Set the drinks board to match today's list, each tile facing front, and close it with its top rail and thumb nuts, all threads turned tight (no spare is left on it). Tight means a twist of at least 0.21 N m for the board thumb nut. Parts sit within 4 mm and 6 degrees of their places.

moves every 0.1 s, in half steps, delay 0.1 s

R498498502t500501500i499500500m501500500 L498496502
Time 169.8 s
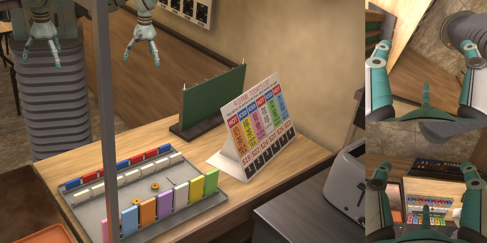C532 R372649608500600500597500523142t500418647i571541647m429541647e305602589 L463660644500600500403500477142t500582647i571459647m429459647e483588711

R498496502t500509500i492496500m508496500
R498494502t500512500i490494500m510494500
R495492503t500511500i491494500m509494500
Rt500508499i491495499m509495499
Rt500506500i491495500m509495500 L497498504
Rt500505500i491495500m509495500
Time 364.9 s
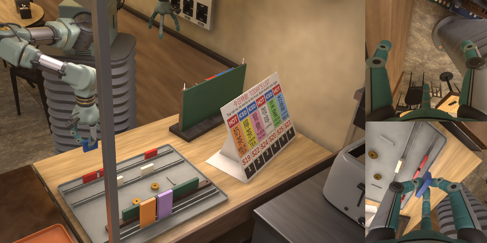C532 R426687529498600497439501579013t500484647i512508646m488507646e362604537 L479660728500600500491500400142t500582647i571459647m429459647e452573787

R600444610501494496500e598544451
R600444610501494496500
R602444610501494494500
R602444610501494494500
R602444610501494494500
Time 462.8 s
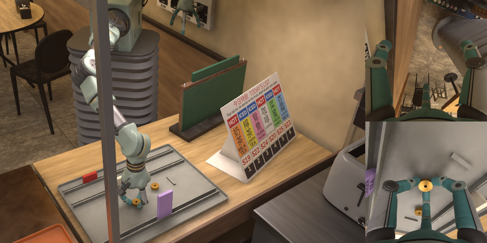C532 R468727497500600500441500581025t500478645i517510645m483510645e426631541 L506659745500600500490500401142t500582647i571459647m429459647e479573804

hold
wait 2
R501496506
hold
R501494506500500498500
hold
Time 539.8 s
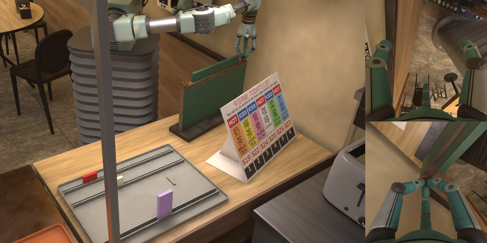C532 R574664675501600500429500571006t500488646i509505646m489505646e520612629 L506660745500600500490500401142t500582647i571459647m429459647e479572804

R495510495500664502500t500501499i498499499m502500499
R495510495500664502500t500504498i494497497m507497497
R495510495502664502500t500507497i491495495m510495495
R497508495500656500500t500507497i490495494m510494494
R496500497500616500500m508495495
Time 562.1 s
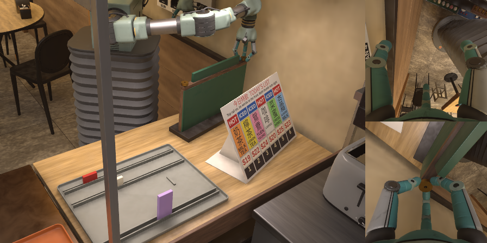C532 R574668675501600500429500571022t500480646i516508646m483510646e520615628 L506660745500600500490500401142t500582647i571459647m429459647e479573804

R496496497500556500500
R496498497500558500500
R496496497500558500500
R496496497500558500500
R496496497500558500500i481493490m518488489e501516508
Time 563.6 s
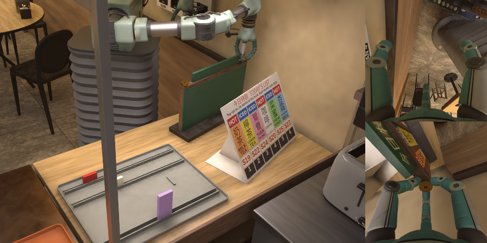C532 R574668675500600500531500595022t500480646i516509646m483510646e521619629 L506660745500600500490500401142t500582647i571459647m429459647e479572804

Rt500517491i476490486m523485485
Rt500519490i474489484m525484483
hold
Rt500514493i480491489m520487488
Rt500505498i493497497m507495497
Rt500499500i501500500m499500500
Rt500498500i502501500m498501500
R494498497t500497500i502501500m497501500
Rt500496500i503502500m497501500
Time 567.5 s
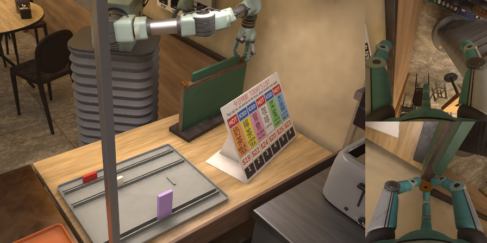C532 R574669675500600500440500580022t500480645i516509645m484510645e520615629 L506660745500600500490500401142t500582647i571459647m429459647e479572804

R496496497500558500500e502514511
R494496497500558500500
R494496497500558500500
R496496497500558500500m519485488
R494496497500558500500
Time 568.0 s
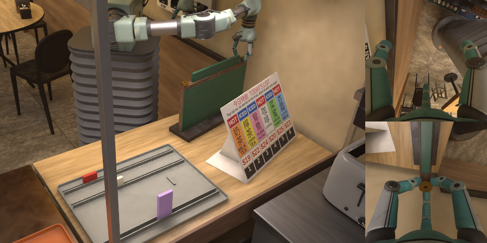C532 R574669675500600500475500597022t500480645i516509645m484511645e520617629 L506660745500600500490500401142t500582647i571459647m429459647e479572804

R494496497500558500500t500518491i479487487m520484486
R494496497500556498500t500516492i481488488m519486488
R495496495500556500500t500518491i480487487m521485486
R495496495500558500500t500520489i477486484m524483483
R495496495500556500500t500523487i474484481m526481480
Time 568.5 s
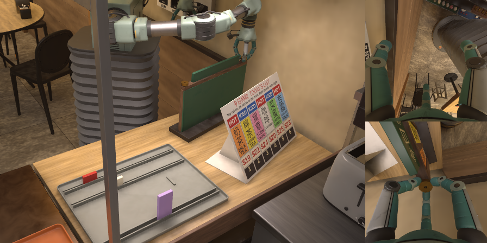C532 R574669675500600500512500599022t500480645i516509645m483510645e520618629 L506660745500600500490500401142t500582647i571459647m429459647e479572804

R494496497500542500500t500524487i473483480m527480479
hold
hold
hold
hold
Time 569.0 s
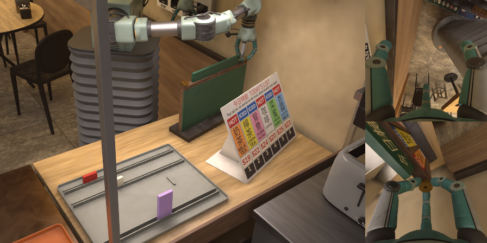C532 R574669675500600500534500594022t500481645i515509645m483510645e521619629 L506660745500600500490500401142t500582647i571459647m429459647e479572804

hold
R495494495t500512494i485491491m515489491
R495494495500492500500t500501500i499500500m501500500
R495494495500454500500t500498500i501501500m499501500
R495496495500410500500t500497500i502501500m498501500
R496496497500374500500t500496500i503500500m498501500
R496498497500356500500t500494500i506502500m495503500
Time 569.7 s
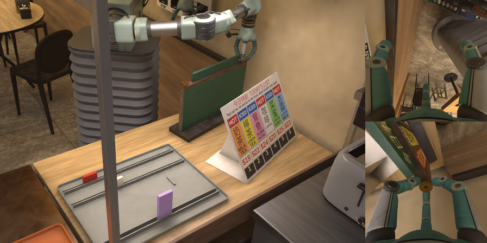C532 R574668675500600500524500597026t500479646i517512645m481512646e520618629 L506660745500600500490500401142t500582647i571459647m429459647e479572804

R496498499502348500500t500494501i507503501m494503500
R496498499502354500500t500495501i506503501
R496496499502390500500m497501501
R496498497500434500500
Rt500499500
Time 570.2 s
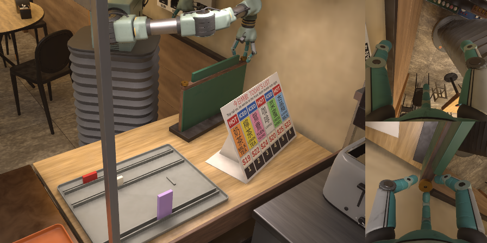C532 R574668675500600500432500573041t500471646i524514646m475515646e520614629 L506660745500600500490500401142t500582647i571459647m429459647e479572804

Ri501501500
hold
hold
Rt500504500i497498501m504498500
Rt500512500i491494501m510494500
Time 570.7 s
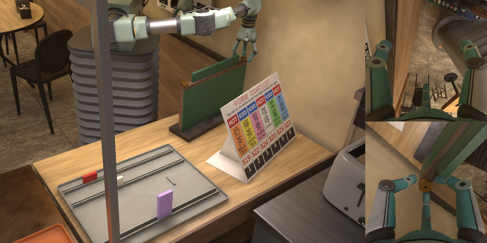C532 R574668675500600500423500564043t500470646i525515646m474515647e520614629 L506660745500600500490500401142t500582647i571459647m429459647e479572804

Rt500511500i490494500
Rt500506498i491495497m509494497
Rt500514493i482490490m519489489
hold
R496496497500504498500t500516492i482490489m520488487
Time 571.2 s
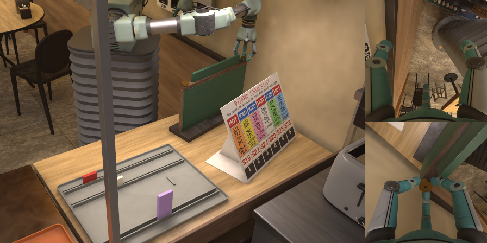C532 R574668675500600500423500564023t500479646i516509645m483510646e520614629 L506660745500600500490500401142t500582647i571459647m429459647e479572804

R496496497500518498500t500517491i480489488m522487486e503512507
R496496497500534500500t500515492i483491490m519488488
R496496499500546500500i482491490m519487488
R496496499500554500500t500515492i481492489m519486487
R494494497500556500500m519485487
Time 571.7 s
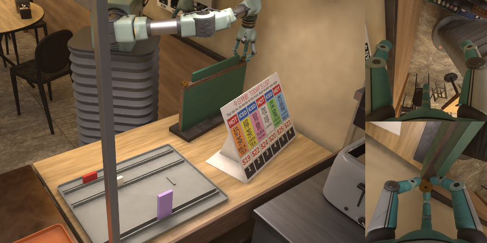C532 R574669675500600500435500576022t500480645i517507645m484511645e520615629 L506660745500600500490500401142t500582647i571459647m429459647e479572804

R494494497500558500500t500516492i480493488
R496494497500558500500m519485487
R496494497500558498500i480493489
R496494497500558498500
R494494497500558498500
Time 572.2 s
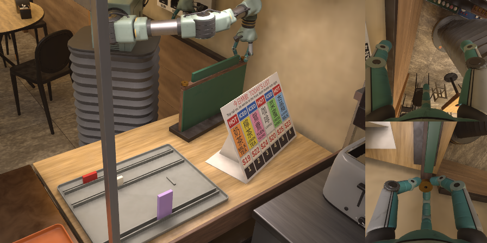C532 R574669675500600500468500595022t500480645i517508645m484511645e520616629 L506660745500600500490500401142t500582647i571459647m429459647e479572804

R496496497500558500500
R496496497500558500500
R496494497500558500500m519484487
R494494497500558500500t500517492i478492488m520483486
R494494497500558500500t500520490i475491485m523481483
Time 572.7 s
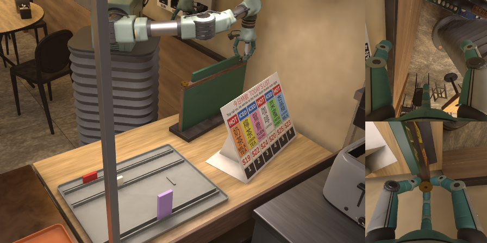C532 R574669675500600500505500600022t500480645i517508645m484511645e520618629 L506660745500600500490500401142t500582647i571459647m429459647e479572804

R494494497500554500500t500522488i472489482m526479480
R494494497500540500500t500523487i471489480m527478478
hold
Ri470491481
hold
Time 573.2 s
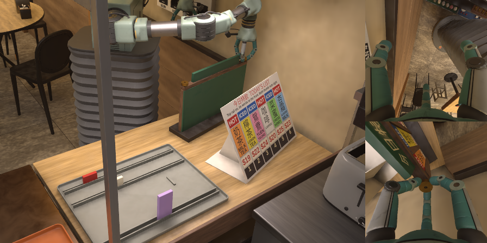C532 R574669675500600499532500595021t500481645i517506644m485512645e520618629 L506660745500600500490500401142t500582647i571459647m429459647e479572804

Rm525475478
R496494497500502500500
Ri469493481m525474477
hold
Rt500517492i477491487m522482484
Rt500506498i491498497m507492496
R496494497500492500500t500499500i501500500m499500500
R494496497500456500500t500498500i501501500m498501500
R494496497500412500500t500497500i502502500m497501500
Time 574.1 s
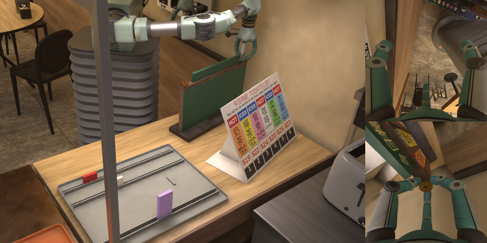C532 R574668675500600499531500595025t500479645i519507645m484513646e520618629 L506660745500600500490500401142t500582647i571459647m429459647e479572804

R494496497500376500500t500496500i503502500m497502500
R496498497500356500500t500492500i506505500m493503500
R496500497502350500500t500494501i505506501m492502500
R496498497500354500500t500496501i504505501m494501500e499492506
R496498497500392500500i502503501m497499501
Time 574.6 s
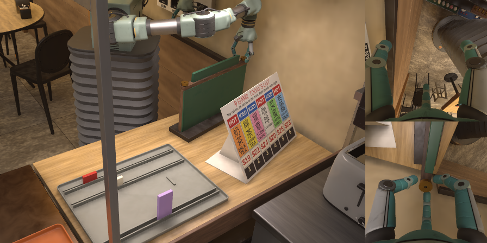C532 R574668675500600500453500588040t500471646i524512646m476516646e520615629 L506660745500600500490500401142t500582647i571459647m429459647e479572804

R496498497500434500500
Rt500499500i501501500
hold
hold
hold
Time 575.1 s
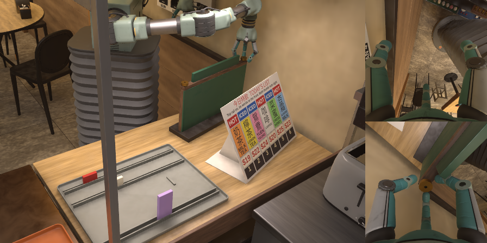C532 R574668675500600500423500564043t500470646i526514646m474515647e520615629 L506660745500600500490500401142t500582647i571459647m429459647e479573804

hold
Rt500505500i496498500m506497499
Rt500511500i490495500m510494499
Rt500511500
Rt500504499i494497498m506496498
Rt500511494i486492492m516491491
Rt500517490i479488486m524486485
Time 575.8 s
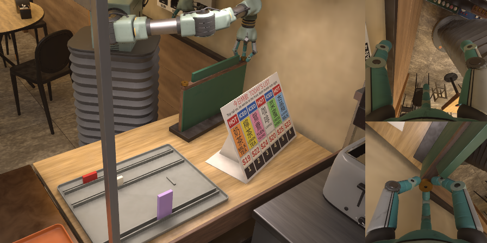C532 R574668675500600500423500564026t500479647i518510646m481511647e520615629 L506660745500600500490500401142t500582647i571459647m429459647e479573804

R496496497500506500500t500516492i482490489m522488487
R494494497500520500500t500516492i482489489m522488487
R494494497500536500500i481489489
R494494497500550500500t500516492m522487487
R494494497500556500500t500519490i477488486m524485484
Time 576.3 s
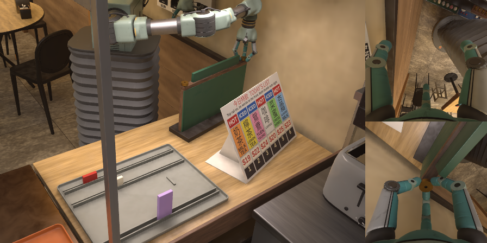C532 R574669675500600500428500569023t500480645i517508644m483510645e520615629 L506660745500600500490500401142t500582647i571459647m429459647e479573804

R494494497500558500500t500522488i473488482m526482481
R492494497500558500500t500523487i470488480m526480479
R492494497500560498500
R494494497500558498500t500519490i474494485m521479483
R496494497500558498500t500517491i476498488m518479485
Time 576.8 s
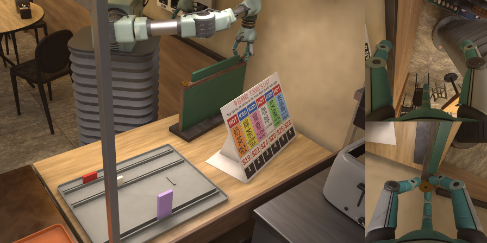C532 R574669675500600500458500591021t500481645i517504644m486514645e520616629 L506660745500600500490500401142t500582647i571459647m429459647e479572804

R496494497500558500500t500519490i473498485m520475482
R496494497500558500500t500522488i469496482m523473479
R496494497500556500500m523472478
R496494497502546500500i468497482m522472478
R496494497502536500500i468498482m522471478
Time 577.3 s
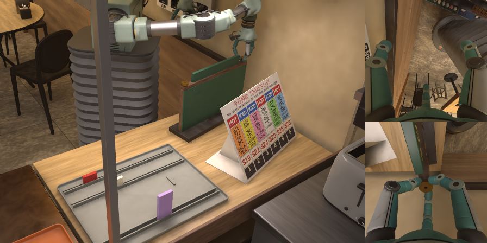C532 R574669675500600499494501600021t500481644i517503644m487514645e520617629 L506660745500600500490500401142t500582647i571459647m429459647e479573804

R496494497500526500500i468499482m522470478
R496494497500522500500
R496494497500520500500t501521488i468500482m521469477
R496494497500522500500t501522488i467501482m521468477
R496494497500522500500
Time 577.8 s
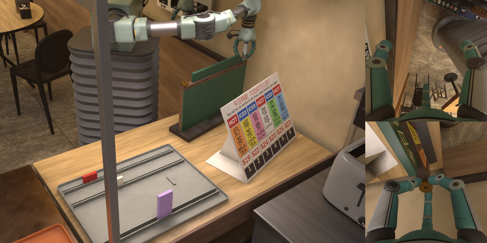C532 R574669675500600500512500599021t500482644i517503644m487514645e520618629 L506660745500600500490500401142t500582647i571459647m429459647e479573804

R496498497500498500500t501522488i467503482m520467477
hold
hold
R496496497500498500500t501521488i467504482m520466476
hold
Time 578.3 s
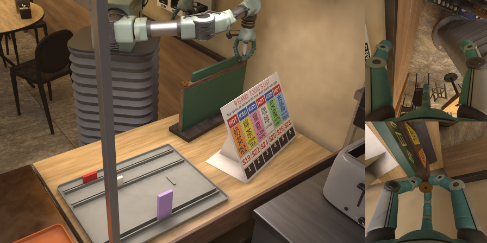C532 R574669675500600500514500599021t500482644i516504644m485513645e520618629 L506660745500600500490500401142t500582647i571459647m429459647e479573804

Rt501518490i471499484m523473478
Rt500508497i488499495m511490494
Rt500499500i501499500m502502500
Rt500498500i502501500m501503500
Rt500497500i502502500m499502500
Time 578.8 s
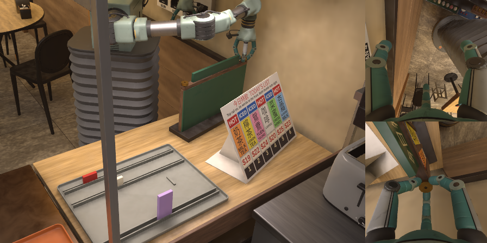C532 R574669675500600500514500599023t500481645i518504644m483512646e520618629 L506660745500600500490500401142t500582647i571459647m429459647e479573804

Rt500496500i502502500m498502500
Rt500493501i506507501m493503500
Rt500493501i507509501m493502500
Ri505507502m494501501
Rt500497501i503504501m496500501
